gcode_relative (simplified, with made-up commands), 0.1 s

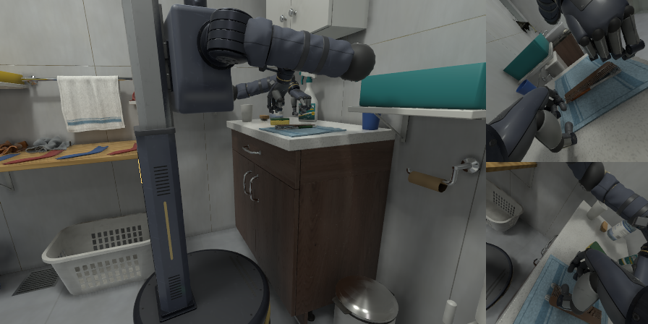R 379 68 929, -1 -11 -99, 10 99 -12, 14, tips 17 26 106, 17 67 108, 6 43 74, -10 40 66, -21 39 59. L 544 116 908, -1 -15 -99, 4 99 -15, 13, tips 17 -27 106, 17 -66 107, 7 -43 74, -10 -40 66, -21 -39 60. Base. Camera -173 -810 1000, 40 88 -26, 91 -42 -3

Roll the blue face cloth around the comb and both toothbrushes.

T1 G91 G1 X0.1 Y11.4 Z-6.1 A-0.6 B0.2 C0.5 S14.4
T2 G91 G1 X1.6 Y0.8 Z-6.3 A0.0 B0.0 C0.0 S13.6
